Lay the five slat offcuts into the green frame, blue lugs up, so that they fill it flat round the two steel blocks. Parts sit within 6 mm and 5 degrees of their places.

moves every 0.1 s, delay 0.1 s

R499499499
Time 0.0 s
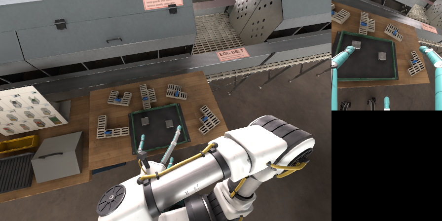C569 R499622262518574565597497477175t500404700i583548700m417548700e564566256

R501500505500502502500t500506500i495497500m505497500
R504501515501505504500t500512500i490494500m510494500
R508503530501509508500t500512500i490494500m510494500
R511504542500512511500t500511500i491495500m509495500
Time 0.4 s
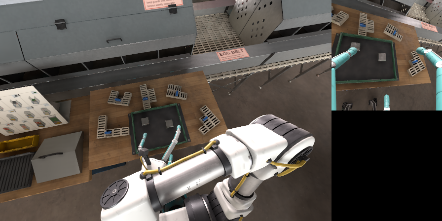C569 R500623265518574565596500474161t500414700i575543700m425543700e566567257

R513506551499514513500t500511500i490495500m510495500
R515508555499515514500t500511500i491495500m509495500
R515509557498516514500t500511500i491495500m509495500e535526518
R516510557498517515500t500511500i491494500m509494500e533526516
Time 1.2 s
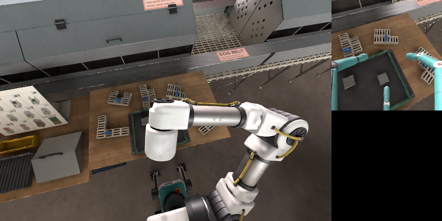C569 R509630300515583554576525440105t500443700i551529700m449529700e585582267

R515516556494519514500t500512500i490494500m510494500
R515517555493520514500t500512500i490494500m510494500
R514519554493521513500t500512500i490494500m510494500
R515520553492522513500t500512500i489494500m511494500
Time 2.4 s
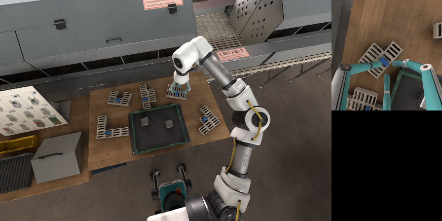C569 R522655347503600509495509401027t500481698i517510698m483510698e585605281

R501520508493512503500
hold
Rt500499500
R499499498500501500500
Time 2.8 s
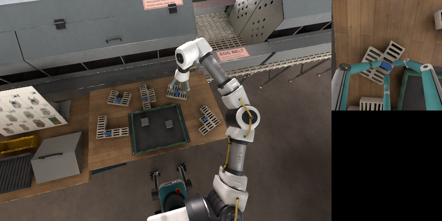C569 R523661349500600500480500402036t500476700i521512700m479512700e581611284

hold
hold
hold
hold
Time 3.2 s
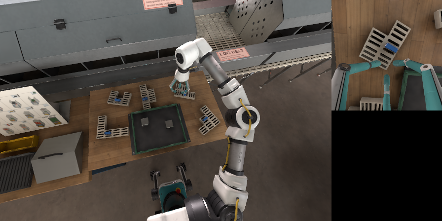C569 R523662349500600500480500402036t500476700i521512700m479512700e581611284

hold
R508498500
R518497501500499501500
R532497503500498501500
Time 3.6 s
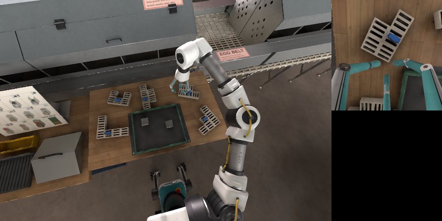C569 R524661350500600500480500402036t500476700i521512700m479512700e581611284

R541500504
R541508505500498500500
R535516504
R522521502
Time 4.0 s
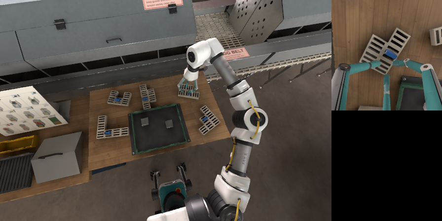C569 R536663352499600500482500402036t500476700i521512700m479512700e589612283

R511520500
R503515499
R500511499
R499506499
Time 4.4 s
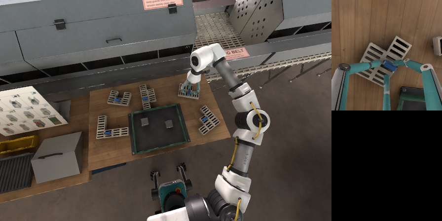C569 R541669352499600500482500402036t500476700i521512700m479512700e594616282

hold
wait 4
R499498498
R499497497
hold
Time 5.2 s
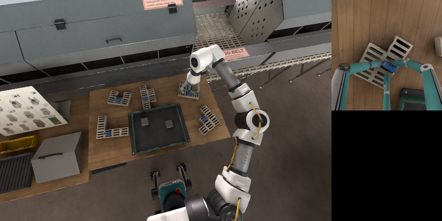C569 R540671352500600500482500402036t500476700i521512700m479512700e594616282

hold
hold
hold
R499490499
R499483499
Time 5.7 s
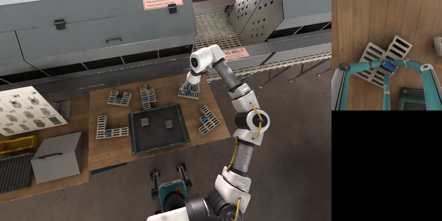C569 R540670352500600500482500402036t500476700i521512700m479512700e594616282

R502483499
R505491499501500499500
R505503500
R503510500
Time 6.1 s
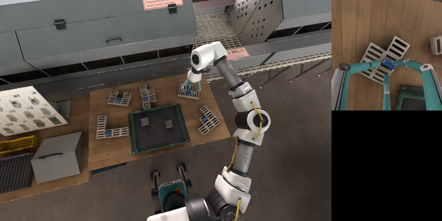C569 R541666352500600500482500402036t500476700i521512700m479512700e593615282

R501512499
R500510499
R500506498
R499502498
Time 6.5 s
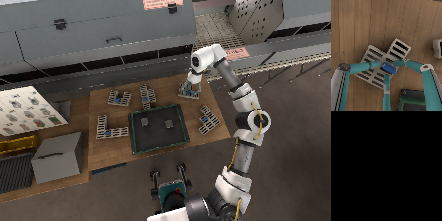C569 R542670352500600500482500402036t500476700i521512700m479512700e595616282

hold
hold
Rt500507500i494497501m506497501
Ri495497501m505497501
Rt500507500i494497501m506497501
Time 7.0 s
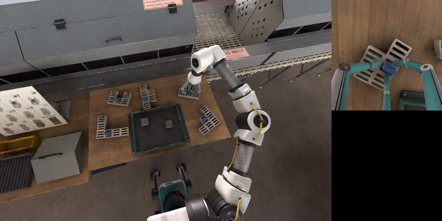C569 R542671352500600500482500402034t500477700i520511700m480511700e595617282

Ri493496500m507496500
Rt500502500i492496499m508496499
Ri493496499m507496499
Ri491495497m507496498
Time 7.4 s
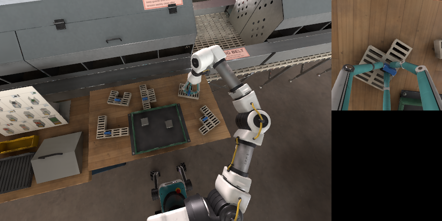C569 R542671352500600500482500402017t500484700i512507701m488506701e595617282

Rt500503499i490494496m510495497
Rt500504499i488495496m512495496
Rt500505499
Rt500506499i487497496m513497496
Rt500507498
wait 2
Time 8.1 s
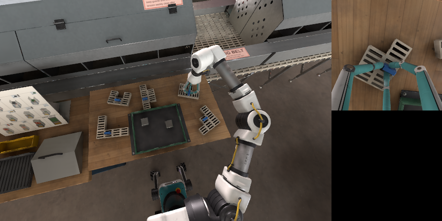C569 R542671352500600500482500402014t500485700i511506701m489506701e595617282

R499494499
R499490499
R499482499
R499477498
R499473498
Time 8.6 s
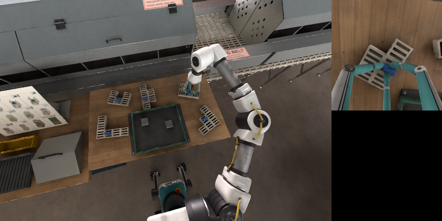C569 R542669352500600500482500402015t500485700i511507701m489506701e594615281

R499474498
R500481498
hold
hold
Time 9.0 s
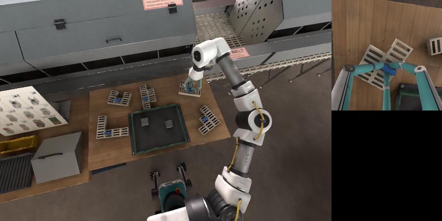C569 R542661352500600500482500402015t500485700i511507701m489506701e592612281

R499498499
hold
hold
R494489491500499500500
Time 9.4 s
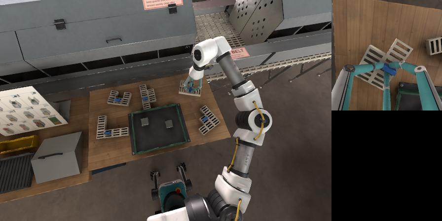C569 R542660352500600500482500402015t500485700i511507701m489506701e592612281

R487480482500498501500
R475475466501495501500
R466478453501494502500e509492493
R459486443501492503500e512495493
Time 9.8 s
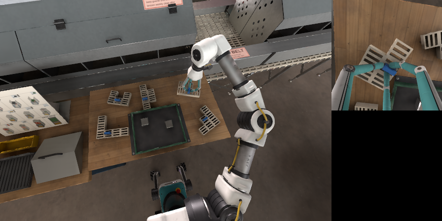C569 R537655346500600501485501401015t500485700i511507701m489506701e592610280

R456492438501492504500
R454496436500492503500
R453498435500492502500
R452499436499492501500
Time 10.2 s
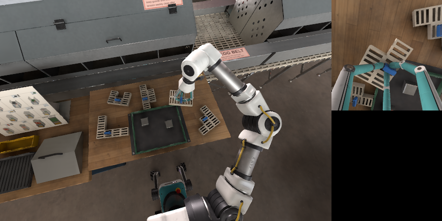C569 R520653323496600502496502400015t500485700i511507701m489506701e596608278

R452499436499491501500
R452498436499491501500e483494504
R453498436499491500500
R453498436499492500500
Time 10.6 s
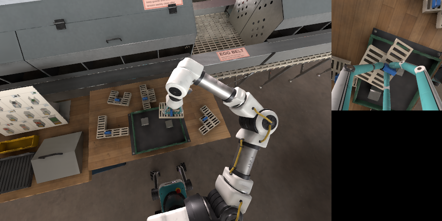C569 R507653305495600502504502400015t500485700i511507701m489506701e592607279

R453499436499492500500
R452500436500492500500
R453499436500491501500
R454502437500491501500e460489503
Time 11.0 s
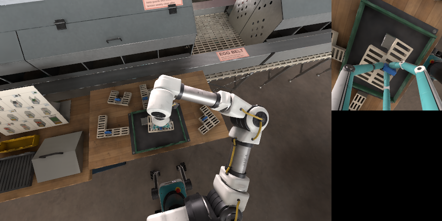C569 R491654285496600501514502401015t500485700i511507701m489506701e582603282

R456508441499492501500e460490502
R465516453499494500500e465497503
R475521466499496500500
R487517481
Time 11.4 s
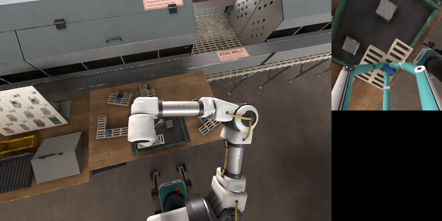C569 R478656266496600501523502403015t500485700i511507701m489506701e569598281

R495510491
hold
hold
hold
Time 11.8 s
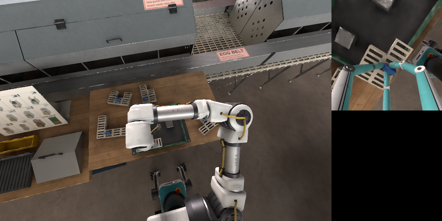C569 R476660263495600500524501403015t500485700i511507701m489506701e565599282

R498500500
R497502500500499501500
R495503500
R496504500
R497502500
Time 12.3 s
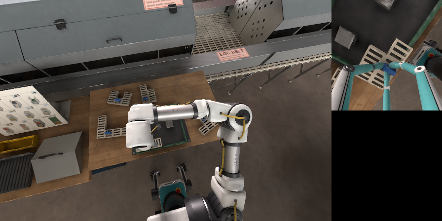C569 R475661263495600500524501403015t500485700i511507701m489506701e565600283

hold
hold
hold
R499500499
R498501499
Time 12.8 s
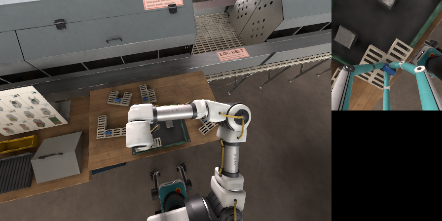C569 R475662264494600500524501403015t500485700i511507701m489506701e565601283

R499505499
R499508498
R499512498
R499513499
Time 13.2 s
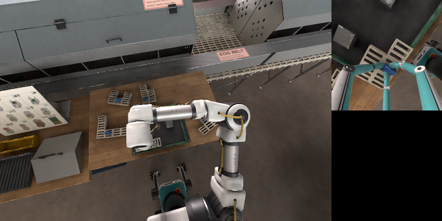C569 R475664264494600500525501403015t500485700i511507701m489506701e564601283

R499514499
R500512499
R500508499
hold
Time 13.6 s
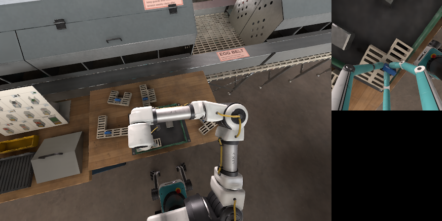C569 R474669264494600500524501403015t500485700i511507701m489506701e564604284

R499500499
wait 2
Rt500499500i498499499m502499499
Rt500499500i500500501m500500501
Ri501500500m499501500
R499496499t500499500i501501500m499501500
R500485499t500498500i501501499m499501499
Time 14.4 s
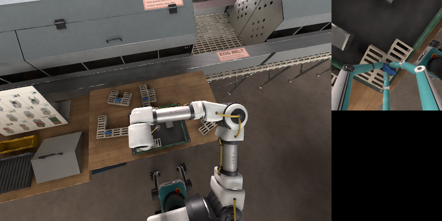C569 R474669264494600500524501403018t500484700i513507701m487507702e564604285

R503472500501499501500t500497500i502502500m498501500
R515458504503496502500t500492500i508504499m492505499
R531453510506492504500t500492500i508505499m492505499
R549461517509487504500t500496500i506503499
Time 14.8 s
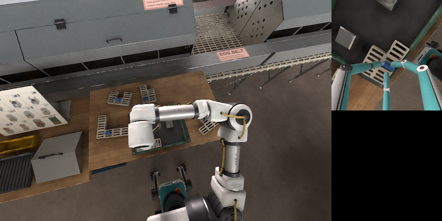C569 R477660265493600501527503404030t500477700i518510700m482510701e567601283

R561474522511484503500e569504488
R568487525512482500500e573510486
R570495527512482498500
R570498527510481495500
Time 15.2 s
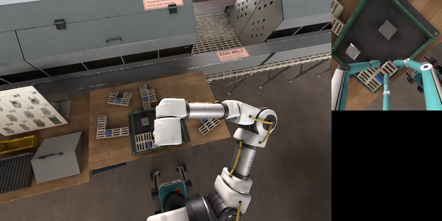C569 R496652273488599512543516411037t500475700i522512700m478512700e587601279

R570499528508481494500
R570500528505481492500
R570499529503481491500e554526476
R569499529501481491500e548522474
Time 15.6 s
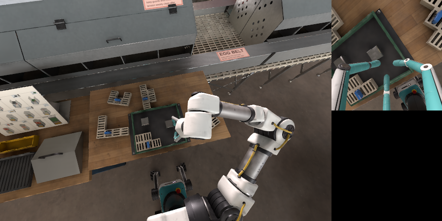C569 R520652283491598518562520424037t500475700i522512700m478512700e608609273

R569499529499481491500e546514469
R569499530496481491500e541514469
R569500529493481492500e534514473
R566509530490481494500e527520480
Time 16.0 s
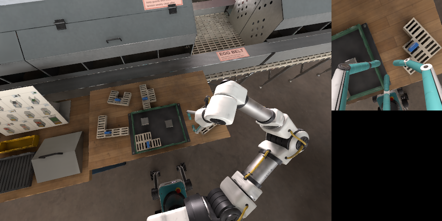C569 R543652294496599515579512440037t500475700i522512700m478512700e623615264

R561519529488483496500e524518481
R547527521490487497500e520517483
R532530513494491498500
R515523506
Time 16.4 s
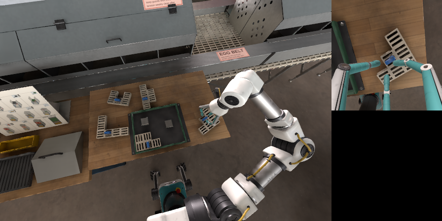C569 R563659302499600501589502454037t500475700i522512700m478512700e631620256

hold
hold
R499499498
R499499498500500500500
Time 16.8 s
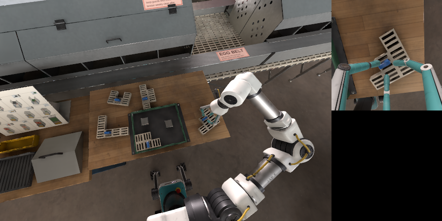C569 R565663303500600500590500457037t500475700i522512700m478512700e633623255

hold
R499501499
R499507500
R498512501
R498516501
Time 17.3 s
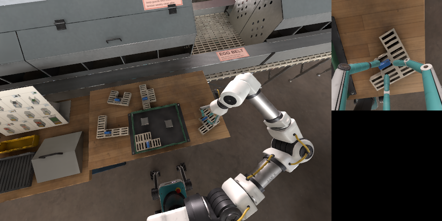C569 R565665303500600500590500457037t500475700i522512700m478512700e634623255

R499515500500499500500
R499513499
R500509499
hold
